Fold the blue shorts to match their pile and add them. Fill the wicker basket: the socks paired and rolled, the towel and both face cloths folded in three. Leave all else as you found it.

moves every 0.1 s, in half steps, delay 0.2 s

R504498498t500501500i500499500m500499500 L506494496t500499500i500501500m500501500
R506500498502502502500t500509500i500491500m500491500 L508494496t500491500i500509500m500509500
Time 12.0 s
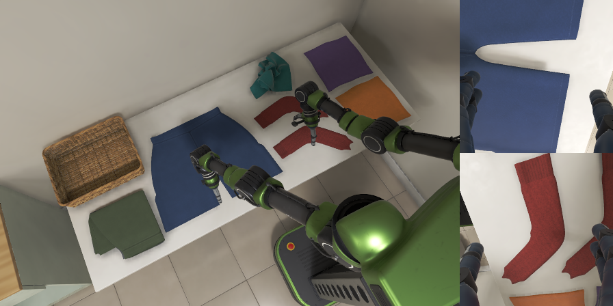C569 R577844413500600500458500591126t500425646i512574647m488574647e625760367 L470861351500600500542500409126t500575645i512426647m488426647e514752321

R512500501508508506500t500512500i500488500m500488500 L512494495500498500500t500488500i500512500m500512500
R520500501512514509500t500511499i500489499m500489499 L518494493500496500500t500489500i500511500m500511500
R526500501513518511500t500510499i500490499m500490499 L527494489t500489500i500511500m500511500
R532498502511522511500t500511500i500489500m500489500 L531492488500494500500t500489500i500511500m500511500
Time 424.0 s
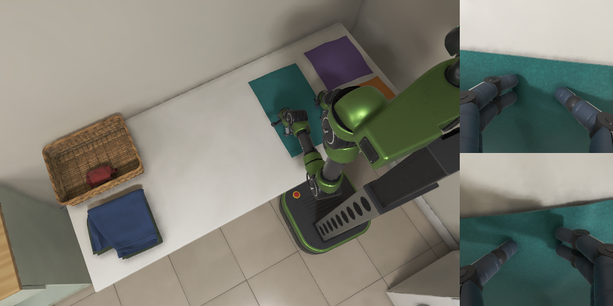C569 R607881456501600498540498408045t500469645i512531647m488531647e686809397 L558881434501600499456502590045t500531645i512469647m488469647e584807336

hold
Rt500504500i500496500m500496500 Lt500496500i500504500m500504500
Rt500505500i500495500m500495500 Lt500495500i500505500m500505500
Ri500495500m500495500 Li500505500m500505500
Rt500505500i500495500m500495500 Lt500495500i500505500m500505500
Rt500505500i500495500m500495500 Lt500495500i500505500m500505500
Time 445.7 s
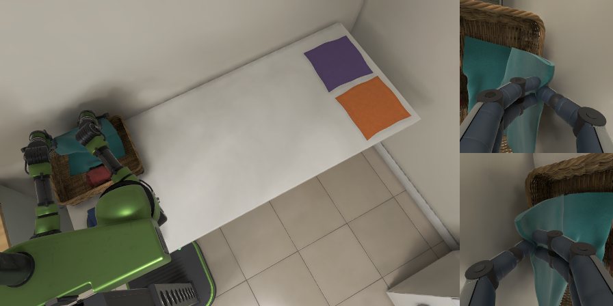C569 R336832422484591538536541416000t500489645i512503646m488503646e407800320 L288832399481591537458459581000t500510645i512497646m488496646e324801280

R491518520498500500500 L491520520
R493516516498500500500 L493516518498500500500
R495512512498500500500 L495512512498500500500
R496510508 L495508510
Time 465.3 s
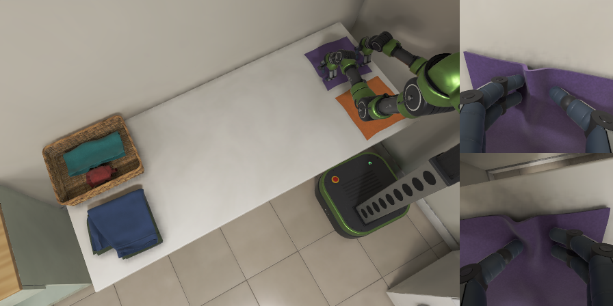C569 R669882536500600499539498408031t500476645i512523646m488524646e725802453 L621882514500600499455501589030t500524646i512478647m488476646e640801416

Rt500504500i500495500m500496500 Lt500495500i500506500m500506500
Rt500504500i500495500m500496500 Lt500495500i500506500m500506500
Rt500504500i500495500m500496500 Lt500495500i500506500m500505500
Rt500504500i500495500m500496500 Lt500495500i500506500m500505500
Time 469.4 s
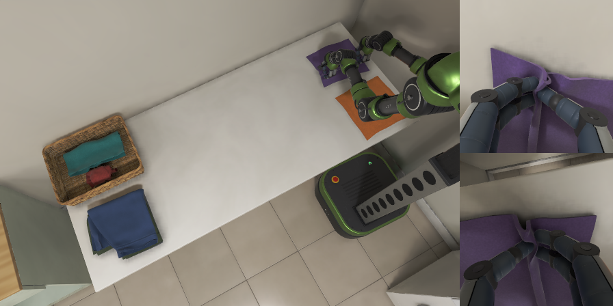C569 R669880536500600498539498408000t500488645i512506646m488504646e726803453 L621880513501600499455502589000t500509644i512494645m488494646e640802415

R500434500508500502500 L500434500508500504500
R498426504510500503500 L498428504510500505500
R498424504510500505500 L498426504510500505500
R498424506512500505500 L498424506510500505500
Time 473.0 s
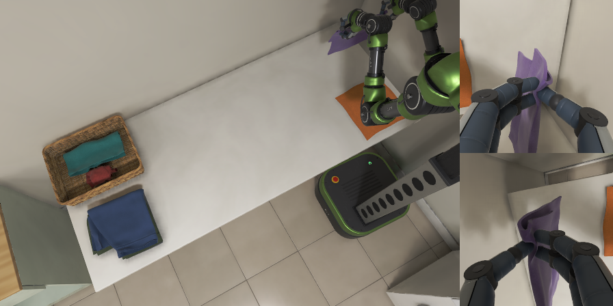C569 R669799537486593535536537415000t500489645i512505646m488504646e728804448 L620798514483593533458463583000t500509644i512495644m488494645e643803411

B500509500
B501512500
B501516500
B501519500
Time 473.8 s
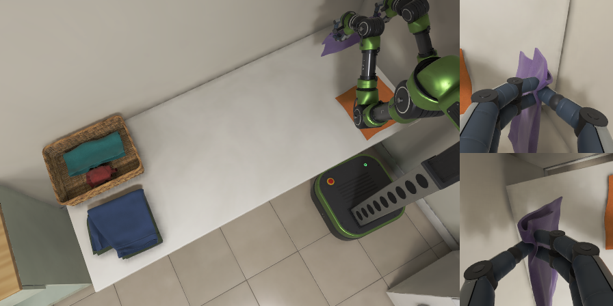C569 R660799533485593534536537415000t500489645i512505646m488504646e718804444 L611798511483593533458463583000t500509644i512495644m488494645e634803407

B501535500
B501538499
B502541499
B502544500
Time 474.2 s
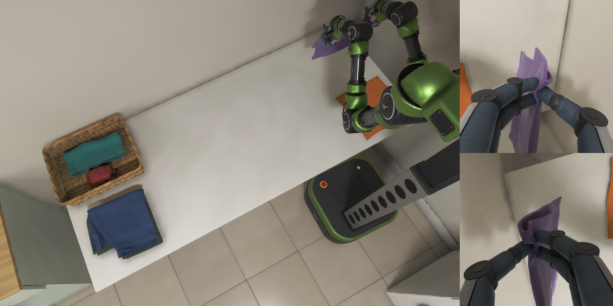C569 R648799528485593534536537415000t500489645i512505646m488504646e706804439 L599798505483593533458463583000t500509644i512495644m488494645e621803402

B502547500
R498498498 B502549500
B502552500
B502555500
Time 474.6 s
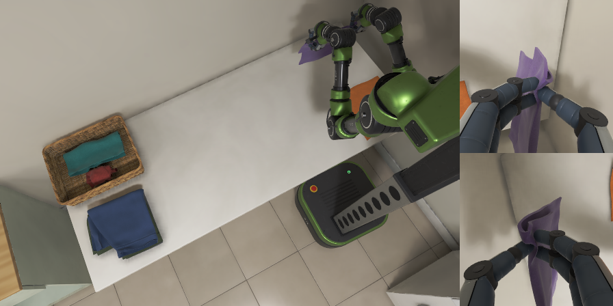C569 R630799521485593534536537415000t500489645i512505646m488504646e688804432 L582798498483593533458463583000t500509644i512495644m488494645e604803395

B502557500
B503559500
B503561500
B503563499
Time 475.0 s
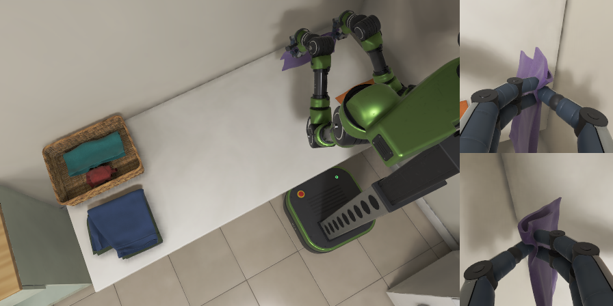C569 R609799512485593535536537415000t500489645i512505646m488504646e667804423 L560798489483593533458463583000t500509644i512495644m488494645e582803386

B502564499
B502566500
B503568500
B503570500
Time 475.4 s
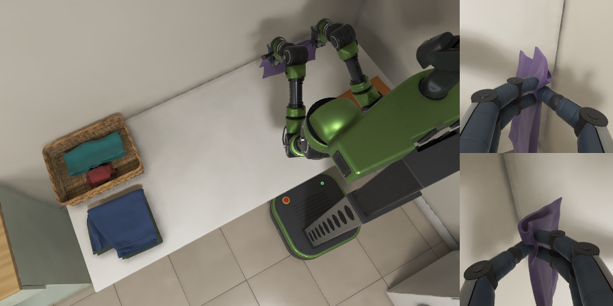C569 R584799502486593535536537415000t500489645i512505646m488504646e642804413 L535799479483593533459463583000t500509644i512495644m488494645e557803376

L498500498 B503570500
B503571500
B503572500
B503573499
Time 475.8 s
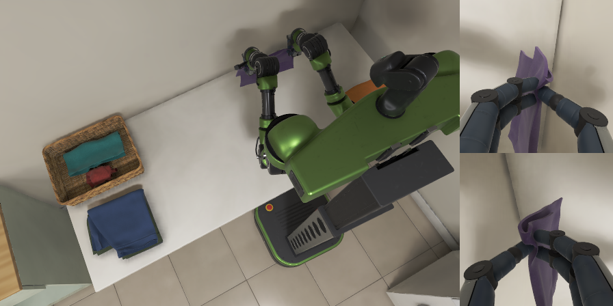C569 R556799490486593535536537415000t500489645i512505646m488504646e614804401 L507798467483593533458463583000t500509644i512495644m488494645e529803364

B503574499
B503574500
B503574500
B503575500
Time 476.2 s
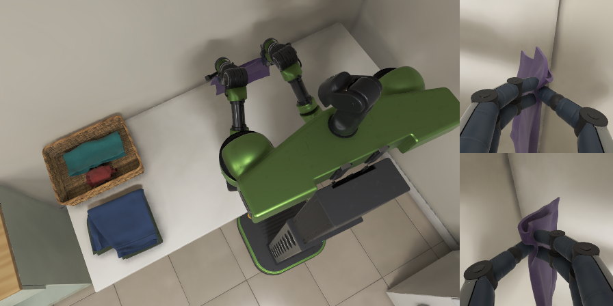C569 R527798478486593535536537414000t500489645i512505646m488504646e585804389 L478798456483593533459463583000t500509644i512495644m488494645e500803352

B503575500
B503574500
B503573499
B503573499
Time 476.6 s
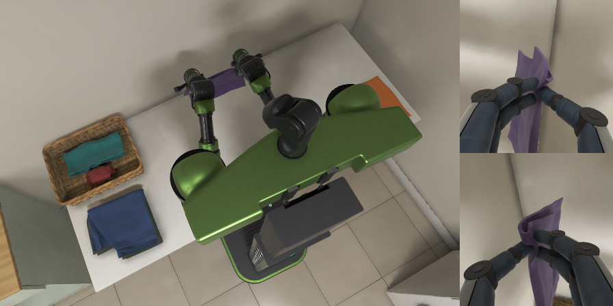C569 R497799466486593535536537414000t500489645i512505646m488504646e554804377 L448799443483593533459463583000t500509644i512495644m488494645e470803340

B503572500
B503572500
B502571500
B502569500
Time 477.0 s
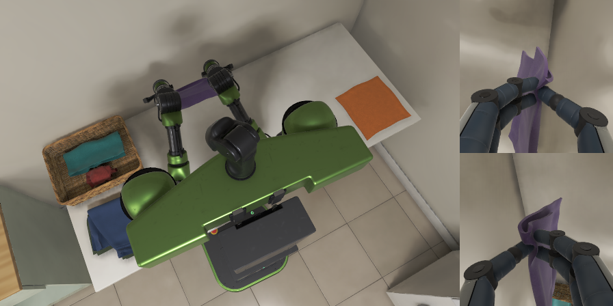C569 R467798454486593535536537414000t500489645i512505646m488504646e525804365 L419798431483593533459463583000t500509644i512495644m488494645e440803328

B503567500
B503566499
B503565499
B502563500
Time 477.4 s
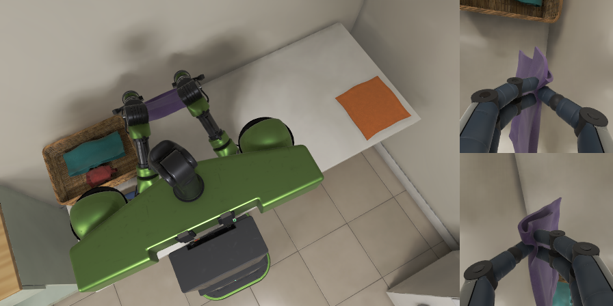C569 R439798442486593535536538414000t500489645i512505646m488504646e497804353 L390798420483593533459463583000t500509644i512495644m488494645e413803317

B502561500
B502559500
B503557500
B503555500
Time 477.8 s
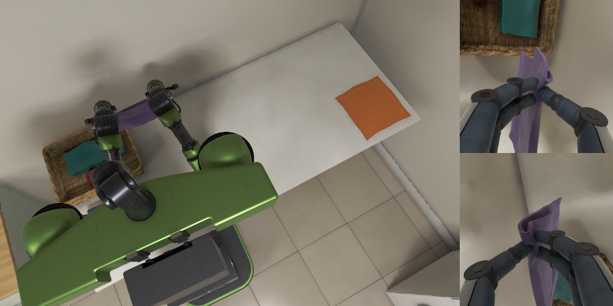C569 R414799432486593535536537414000t500489645i512505646m488504646e472804343 L365799410484593533459463583000t500509644i512495644m488494645e387803306

B502552499
B502549499
B502546500
B502544500
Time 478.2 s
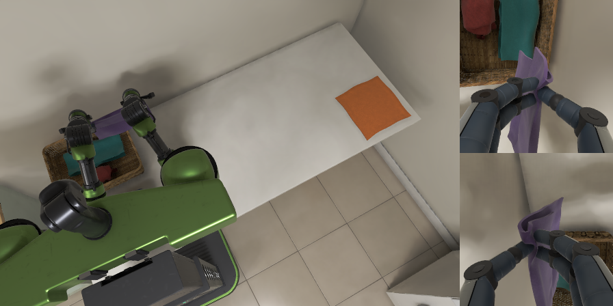C569 R392799423486593535536537414000t500489645i512505646m488504646e450804334 L343799401484593533459463583000t500509644i512495644m488494645e365803298

B501541500
B501538500
B501535500
B502533500
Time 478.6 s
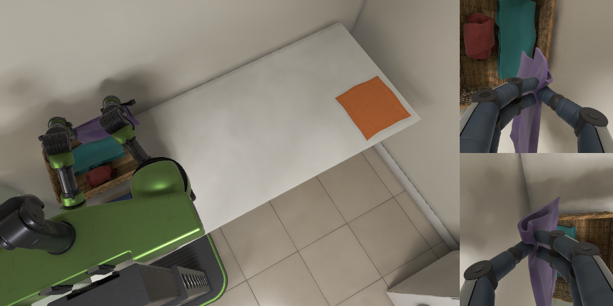C569 R374798416486593535536537414000t500489645i512505646m488504646e432804327 L325799394484593533459463583000t500509644i512495644m488494645e347803290

B501529500
B501526500
B501522500
B501519500
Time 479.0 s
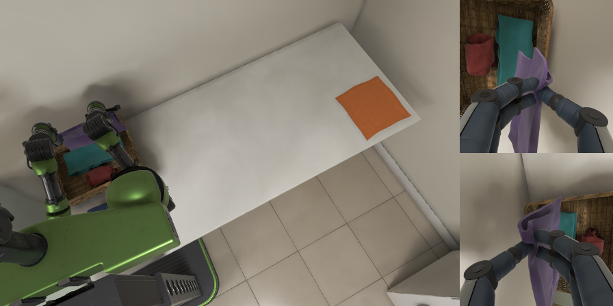C569 R361798410486593535536537414000t500489645i512505646m488504646e419804321 L312799388484593533459463583000t500509644i512495644m488494645e334803285

B500515500
B500512500
B501509500
B501506500
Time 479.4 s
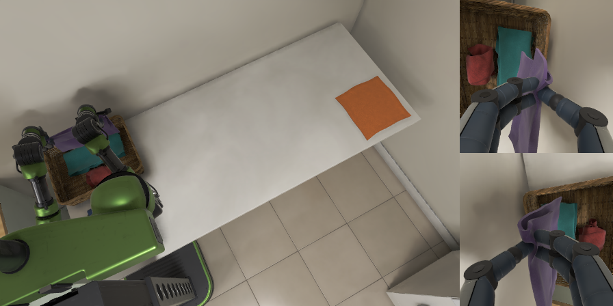C569 R353798407486593535536537414000t500489645i512505646m488504646e411804318 L304799385484593533459463583000t500509644i512495644m488494645e326803282

hold
hold
hold
hold
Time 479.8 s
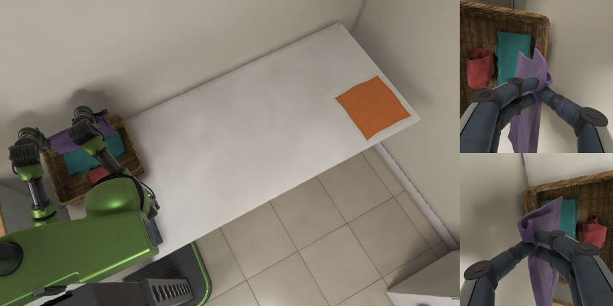C569 R350799406486593535536537414000t500489645i512505646m488504646e408804317 L301799384484593533459463583000t500509644i512495644m488494645e323803281

hold
hold
hold
hold
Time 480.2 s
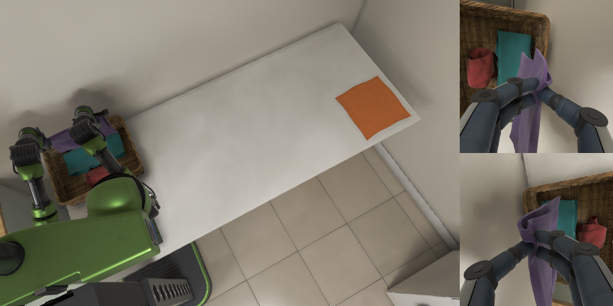C569 R351798406486593535535537414000t500489645i512505646m488504646e408804317 L302798384483593533459463583000t500509644i512495644m488494645e323803281

hold
hold
hold
hold
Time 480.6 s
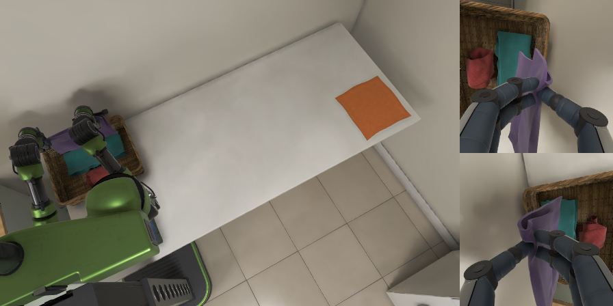C569 R351799406486593535536537414000t500489645i512505646m488504646e408804317 L302799384483593533459463583000t500509644i512495644m488494645e323803281

hold
hold
hold
hold
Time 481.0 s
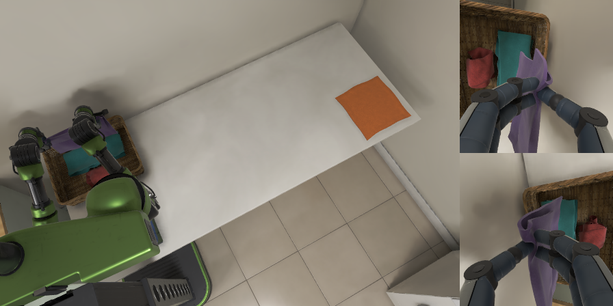C569 R351798406486593535536537414000t500489645i512505646m488504646e408804317 L302798384483593533459463583000t500509644i512495644m488494645e323803281

hold
hold
hold
R500500496 L500500496
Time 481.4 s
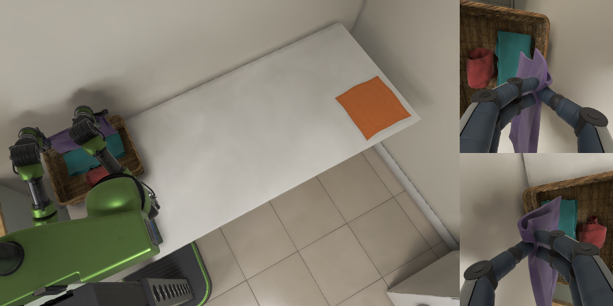C569 R351799406486593535536537414000t500489645i512505646m488504646e408804317 L302799384483593533459463583000t500509644i512495644m488494645e323803281

R496508492 L496508492
R493520484 L491520483
R485536475 L485536475
R482548469 L482548469
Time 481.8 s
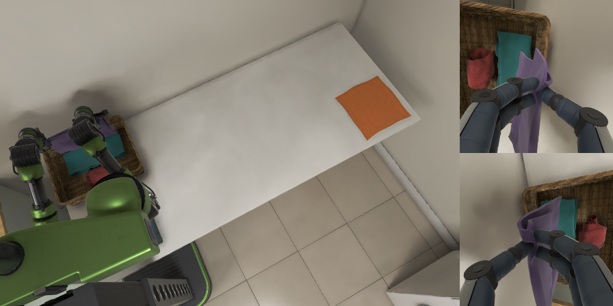C569 R350799406486593535535537414000t500489645i512505646m488504646e408805317 L301799384483593533459463583000t500509644i512495644m488494645e323804280

R482558469 L482556469
R485560473 L483560473
R489562479 L487564481502500500500
R493562488 L493564488
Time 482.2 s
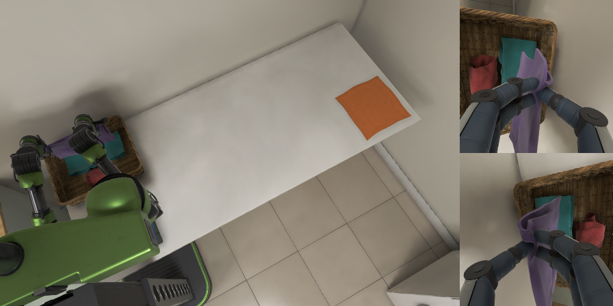C569 R347808401486593535535537414000t500489645i512505646m488504646e411806312 L298808379484593533459463583000t500509644i512495644m488494645e323806273

R496566494500502500500 L496566494
R500564498 L498564498
R500556500 L498554500
R500544502 L500544500
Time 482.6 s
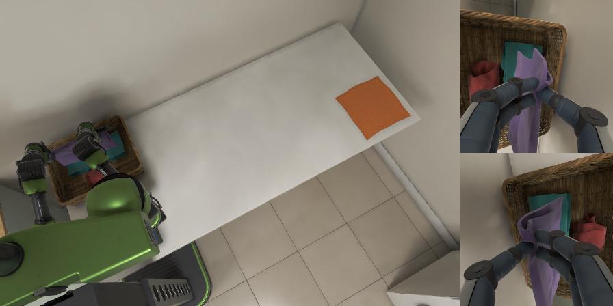C569 R346820399486593535535537414000t500489645i512505646m488504646e414807307 L297820377484593534459463583000t500509644i512495644m488494645e324808265

R500538504 L498536504
R498534508 L496536508
R495534512 L493534512
R493530518 L493532518
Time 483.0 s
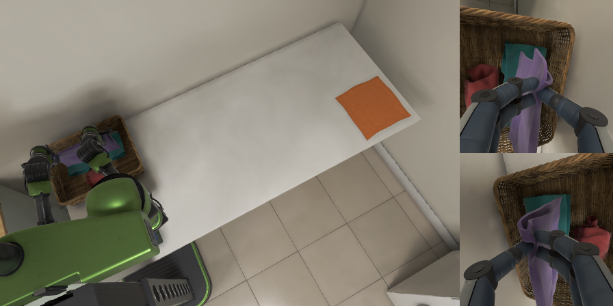C569 R345828400486593535535537414000t500489645i512505646m488504646e416808305 L296828378484593534459462583000t500509644i512495644m488494645e324808263

R491528520 L491528520
R491526522 L491524524
R491524524 L489522523
R491522526 L489524523
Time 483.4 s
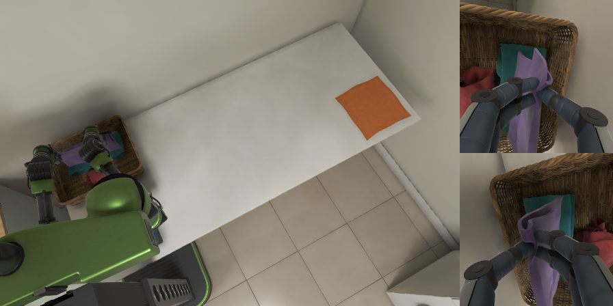C569 R344834403486593535535537414000t500489645i512505646m488504646e415808307 L295834381484593534459463583000t500509644i512495644m488494645e324808264

R488524527 L489526525
R488526527 L489528525
R488528527 L488530527
R488532527 L486530527
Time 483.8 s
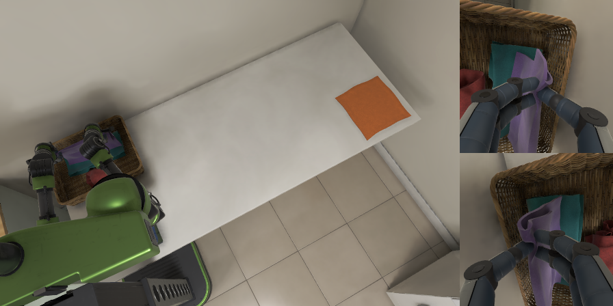C569 R342839408486593535535537414000t500489645i512505646m488504646e413807309 L293839386484593534459463583000t500509644i512495644m488494645e323807268

R488534527 L486530529
R488532527 L487530525
R493522518 L491520518
hold
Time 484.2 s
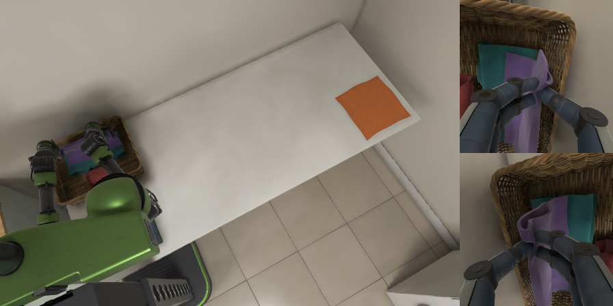C569 R339845413487593535535537414000t500489645i512505646m488504646e410806313 L290845392484593534459463583000t500509644i512495644m488494645e322806272

L500502500
hold
hold
hold
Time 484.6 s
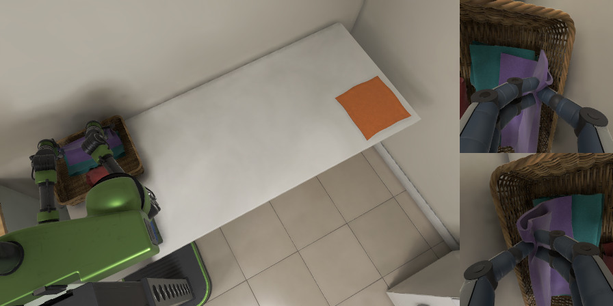C569 R338847415486593535535537414000t500489645i512505646m488504646e409805315 L289847393484593534459463583000t500509644i512495644m488494645e321805275

hold
hold
hold
hold
R498508508 L498508508
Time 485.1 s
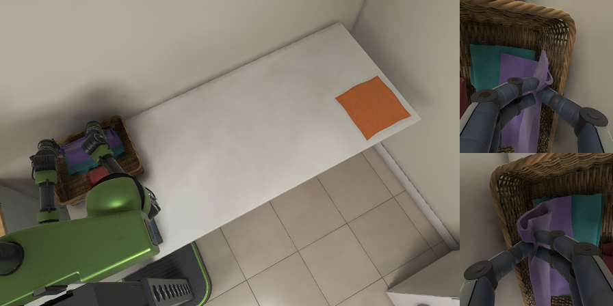C569 R339847415486593535535537414000t500489645i512505646m488504646e409805315 L289847394484593534459462583000t500509644i512495644m488494645e321805275

R493520518 L493518518
R489526525 L489526525
R486526527 L487528525
R489526521 L489526521
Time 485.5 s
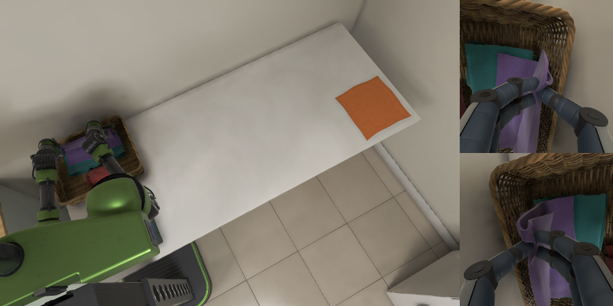C569 R338849417486593535535537414000t500489645i512505646m488504646e408805316 L289849396484593534459462583000t500509644i512495644m488494645e321805276

R493526516 L493526514
R500524504 L498524504
R504520494 L502520494
R507518484 L507518484
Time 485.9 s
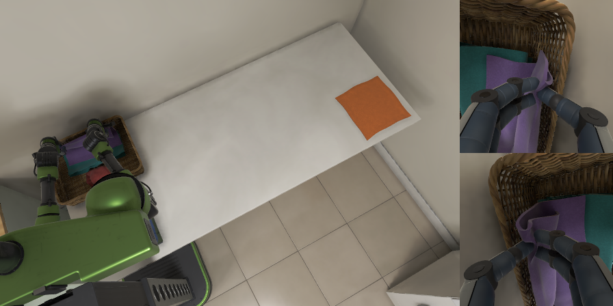C569 R336854421486593535535537414000t500489645i512505646m488504646e405803320 L287854399484593534459463583000t500509644i512495644m488494645e320803281

R511518479 L509518476
R514518473 L512518473
R514520469 L514520469
R514522469 L514524469
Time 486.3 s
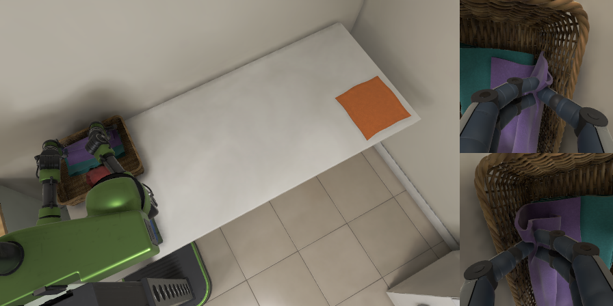C569 R337858419486593535535537414000t500489645i512505646m488504646e406804319 L288858397484593534459462583000t500509644i512495644m488494645e320804279

R514526471 L514524471
R509518480 L509518478
hold
hold
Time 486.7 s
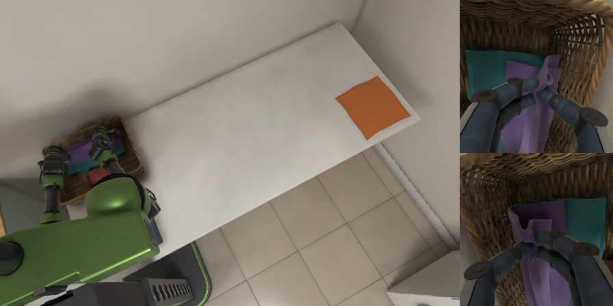C569 R339862414486593535535537414000t500489645i512505646m488504646e409805315 L290862392484593534459462583000t500509644i512495644m488494645e321806274

hold
hold
hold
R507508490 L505508490
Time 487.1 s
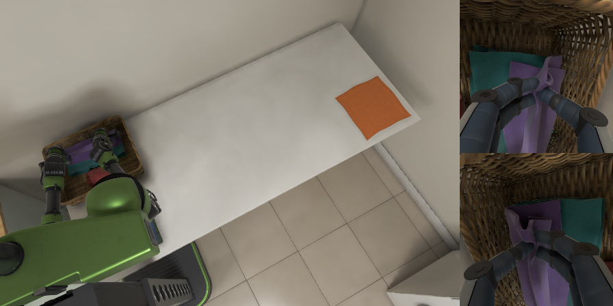C569 R339863413486593535535537414000t500489645i512505646m488504646e409805314 L290863391484593534459462583000t500509644i512495644m488494645e322806273

R511518481 L509520480
R513528475 L511528475
R511528475 L511528475
R511528477 L509526476
R507526480 L507526480
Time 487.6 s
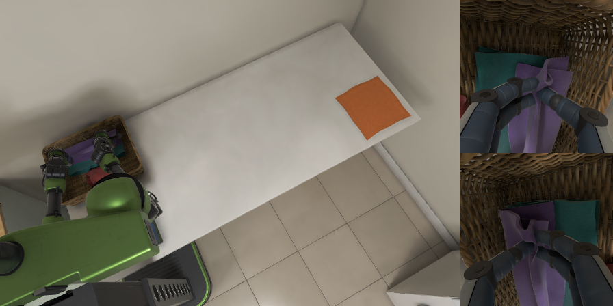C569 R340866411486593535535537414000t500489645i512505646m488504646e411806312 L291866389484593534459462583000t500509644i512495644m488494645e322806271

R507524484 L507524484
R505520488 L505520488
hold
R502504496 L502504496
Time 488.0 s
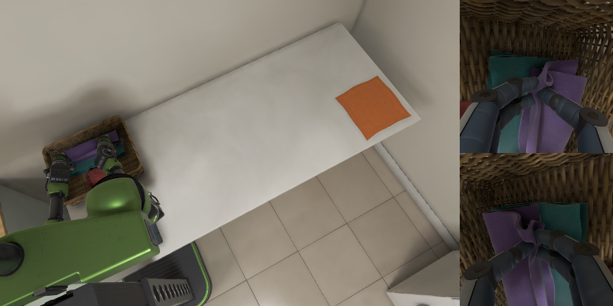C569 R342871408486593535535537414000t500489645i512505646m488504646e412807310 L293871386484593534459462583000t500509644i512495644m488494645e323807269

hold
hold
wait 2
R502500494t500529482i500476487 L502500494i500519490m500522488
R505500490t500519489i500487492m500488492 L503500490t500483490i500509495m500512493
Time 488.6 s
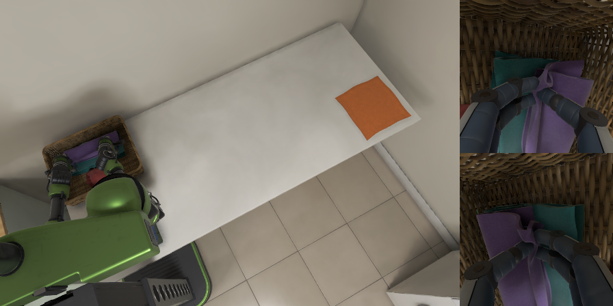C569 R342872407486593535535537414000t500489645i512505646m488504646e413807310 L293872385484593534459462583000t500509644i512495644m488494645e323807268

R507500488t500497498i500508499m500510499 L505500488t500505499i500490501m500491500
R507496490t500482501i500523501m500524501 L505496488t500520501i500476502m500478501
R505494490t500478502i500525501m500526501 L505494490t500523502i500475502m500477501
R502492492t500482502 L504490492m500482501
